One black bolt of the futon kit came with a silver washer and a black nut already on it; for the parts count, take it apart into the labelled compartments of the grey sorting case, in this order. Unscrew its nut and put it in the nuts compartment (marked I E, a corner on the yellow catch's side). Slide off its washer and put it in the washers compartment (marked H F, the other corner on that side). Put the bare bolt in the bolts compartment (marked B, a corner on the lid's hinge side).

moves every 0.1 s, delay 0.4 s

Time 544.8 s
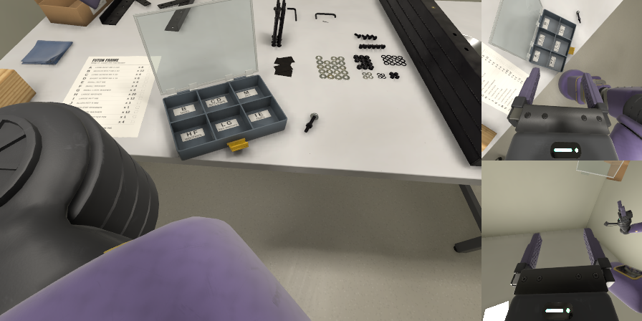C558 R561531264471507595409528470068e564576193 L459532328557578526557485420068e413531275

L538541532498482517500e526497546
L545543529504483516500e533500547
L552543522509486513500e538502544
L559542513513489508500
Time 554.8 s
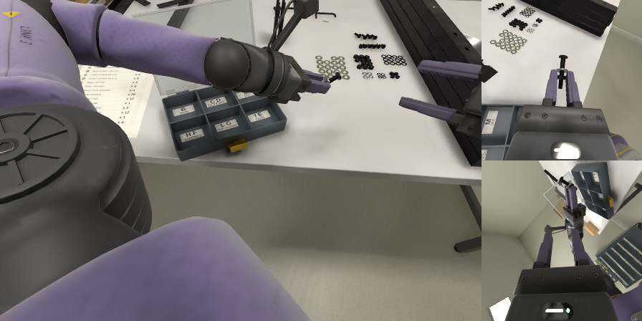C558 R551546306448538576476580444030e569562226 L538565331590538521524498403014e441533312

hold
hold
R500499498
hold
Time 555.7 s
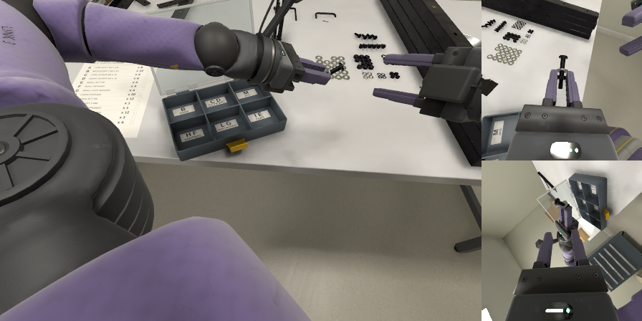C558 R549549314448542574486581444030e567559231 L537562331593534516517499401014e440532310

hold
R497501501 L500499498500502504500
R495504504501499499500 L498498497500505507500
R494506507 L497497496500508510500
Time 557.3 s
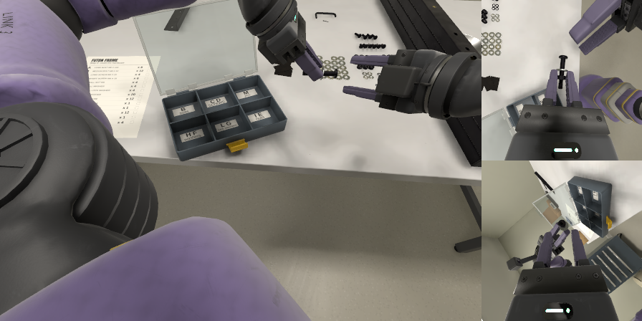C557 R543557325446543573490582444030e564559239 L533560330568572488484500401014e447530315

hold
R500500498
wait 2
Le505505503
Re499499502 Le504509502
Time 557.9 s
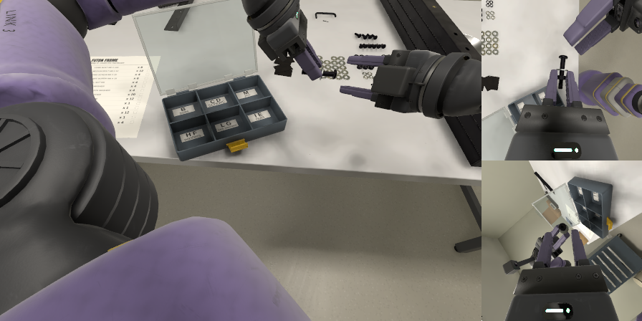C557 R542557325446543573490582444030e563559239 L533559330567573488483500402014e448530316

hold
Re499499502 Le505511502
L500499498501500500500
L500500498e505513501
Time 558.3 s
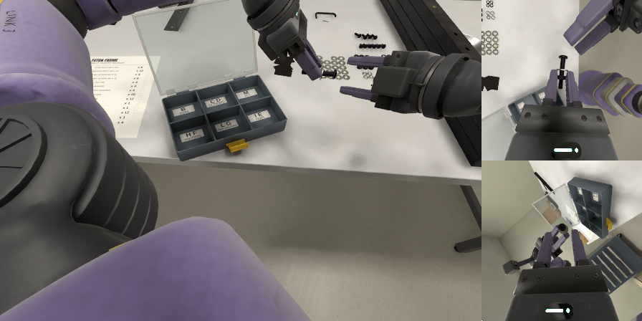C557 R543557325446543573490582444030e563560239 L533559330567573488483500401014e448531316

Le507515502
Le506516501
Le508518501
R499499498 Le511522501
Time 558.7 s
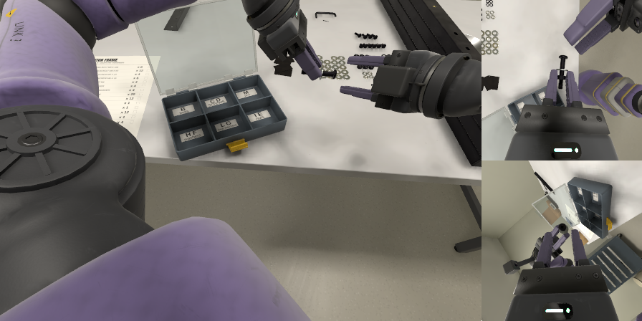C557 R542557325446543573490582444030e563559239 L533559330567573489483500401014e449535316

Le513525500
Le517528499
Le521530498
Le519524498
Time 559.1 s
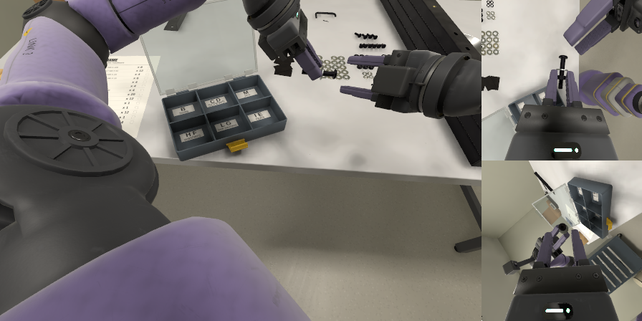C557 R542557325446543573490582444030e563560239 L533559330567573488483500401014e451542316

hold
hold
hold
R495503504 L499499499500500501500
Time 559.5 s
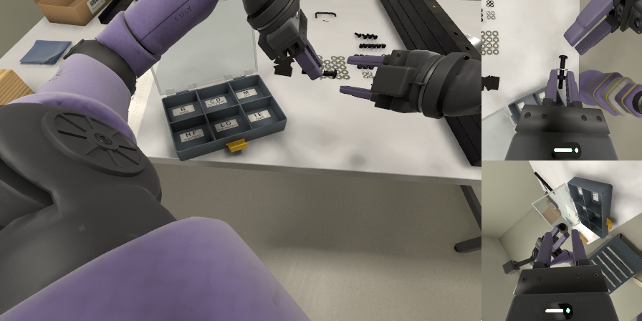C557 R542557325446543573490582444030e563560239 L533559330567573488483500401014e457553315

R492507510 L499499499501500503500
R492508510 L500499498501500503500
R494505506 L500499498500500502500
R496502502 L500499498500500501500
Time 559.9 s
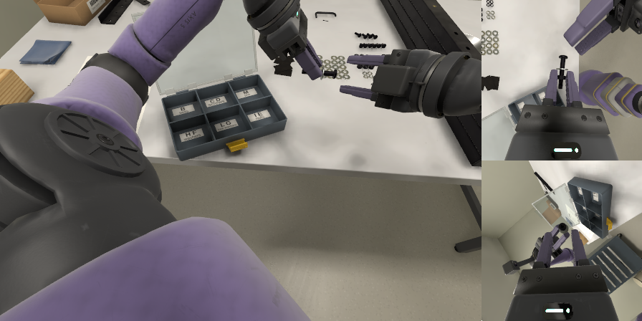C557 R541557326446543573490582444030e562559240 L533559330566574488483500401014e458554315

hold
L499499498
hold
hold
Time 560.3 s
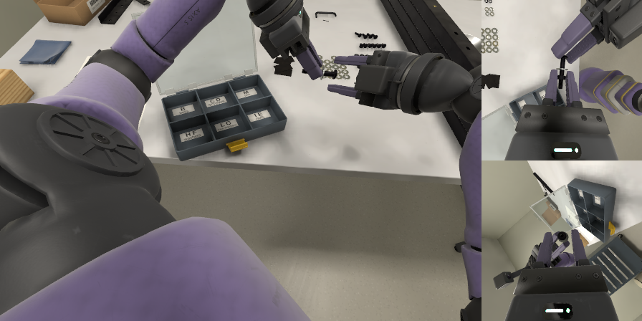C558 R539560330446543573490582444030e560559242 L533559330564576489483500401014e459553316

hold
R500499497
hold
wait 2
R499499498500500500470
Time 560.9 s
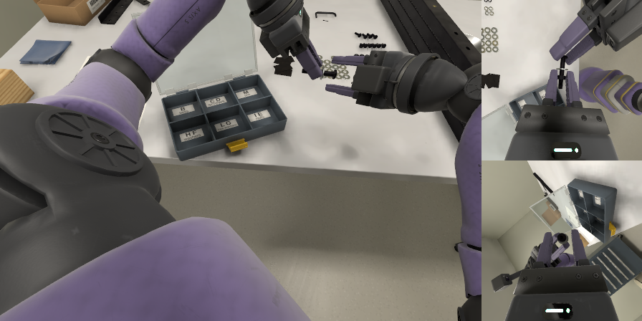C558 R539560330446543573490582444030e560559242 L533559330564576489483500401014e459553316

hold
hold
hold
hold
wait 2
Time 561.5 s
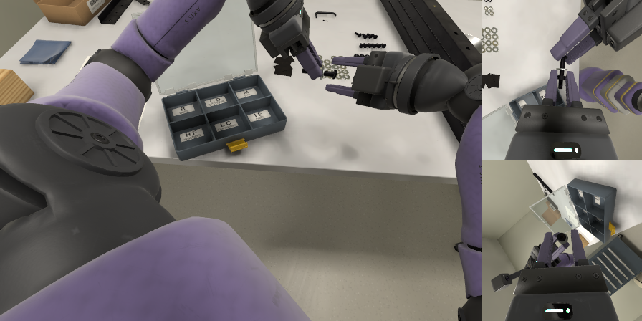C558 R539560330446543573490582444014e560559242 L533559330564576489483500401014e459553316

hold
L500499498500500500511
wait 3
L499500499500500498500
L499500499499500494500
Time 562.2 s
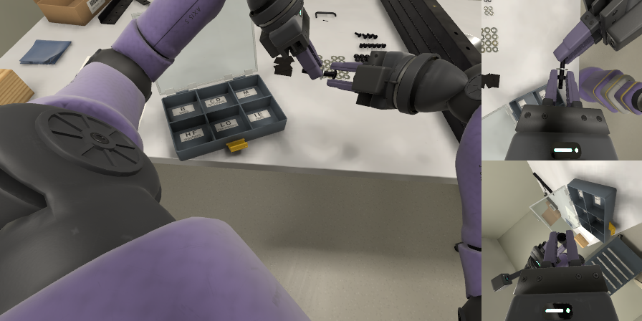C557 R539560330446543572490582444014e560559242 L533559330563576489483500402024e459553316

L499499498498500489500
L499499497498500485500
L500500498497500481500
L500500498496500479500e496528481
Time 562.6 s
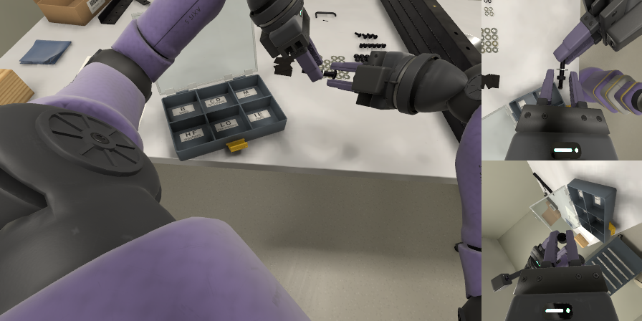C557 R539560330446543573490582444014e560559242 L533559330565575488483500402025e458554315

R500499498 L499499498496500478500
L499499498496500477500
L500500498497500478500
L500500498497500481500
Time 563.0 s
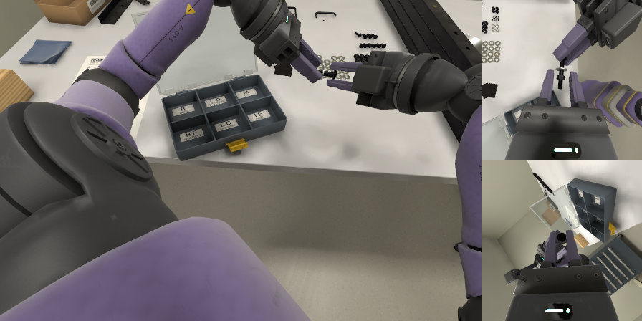C557 R539560330446543572490582443014e560559242 L533559330582556485482500402025e453562308

L500500498497500484500
L500500499497500486500
L500499498498500489500
L500499498499500492500
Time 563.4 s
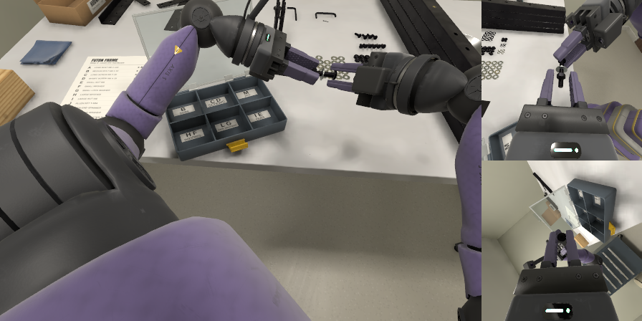C557 R539561330446543572490582443014e560559242 L532560330596521483483500402025e455574299

L500499498499500495500
hold
L500499498500500499500
hold
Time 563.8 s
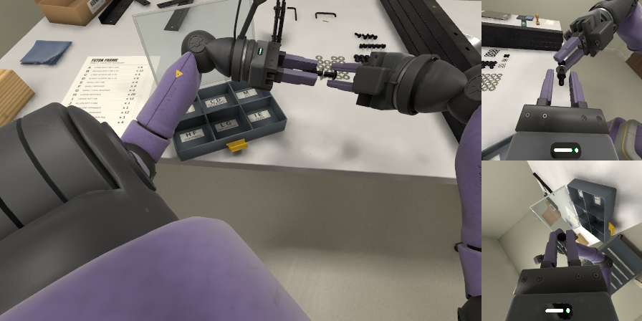C557 R539561330446543573490582443014e560559242 L532560330598503483483500402025e458579294

hold
L499499499
L499500499
L499500498500501500500
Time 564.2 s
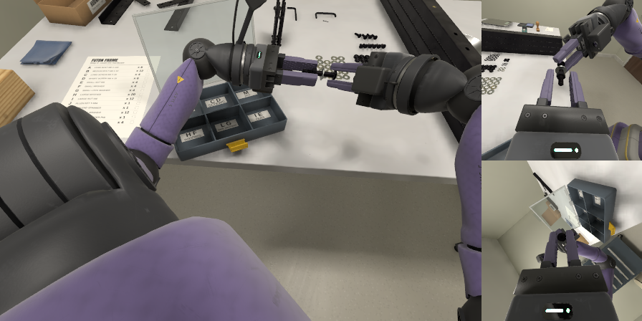C557 R539561330446543573490582444014e560559242 L533560330598501483483500402025e458580293

hold
L500499499
hold
L500499498500500500485
hold
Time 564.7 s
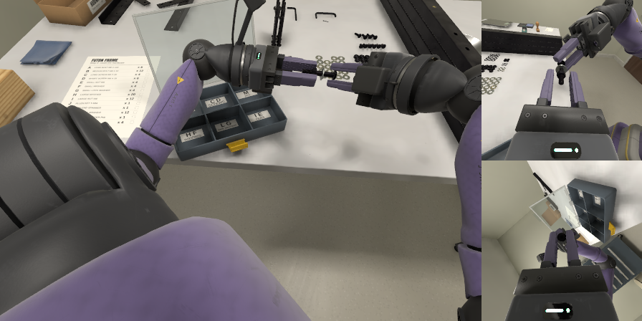C557 R539561330446543573490582444014e560559242 L532560330598501482482500402025e458580293

hold
hold
hold
hold
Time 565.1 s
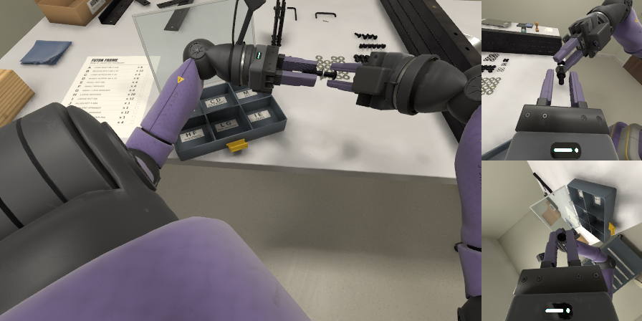C557 R539561330446543573490582444014e560559242 L532560330598501482482499402025e458580293

hold
L500499499501500500490
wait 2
L499499498496500501500
L499499498477499504500
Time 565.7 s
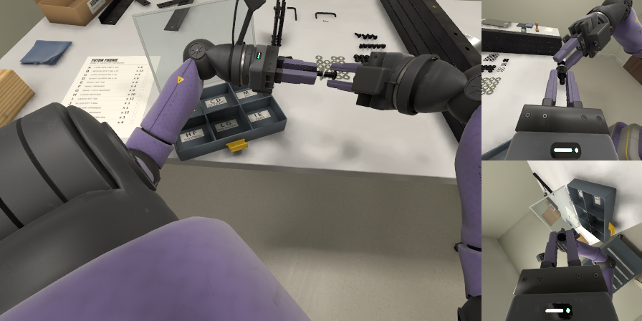C557 R539561330447543573490582444014e560559242 L532560330598501482482500402014e458580293

L500499498457499508500
L500499498449500510500
L499499499447500510500
L499499499447499510500
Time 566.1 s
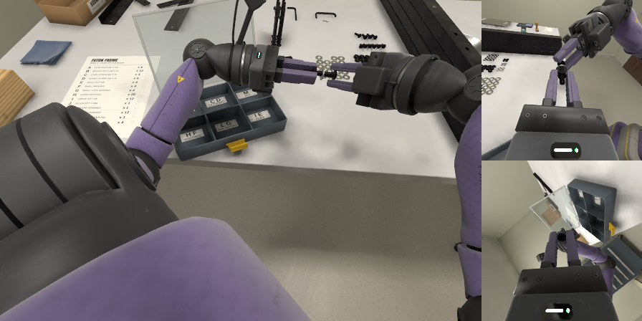C557 R539561330446543573490582444014e560559242 L532560330598501482482492402014e457579293

L500499499447499510500
L500499498446500510500e493492507
L499500498446500511500
L500500499447500511500
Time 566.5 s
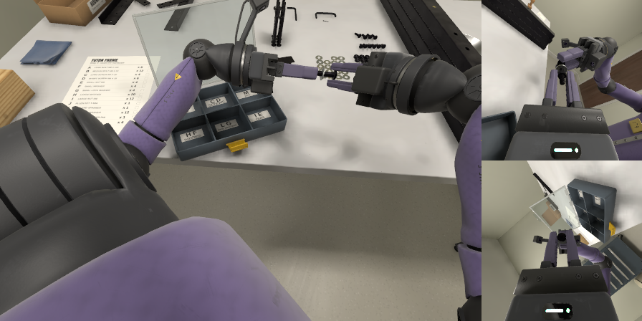C557 R539561330447543573489582444014e560559242 L532560330598500482490417445014e453576295

L500499499447499511500
L499500498447499511500
L499500498447500510500
R500498498501500500500 L500500498447500510500
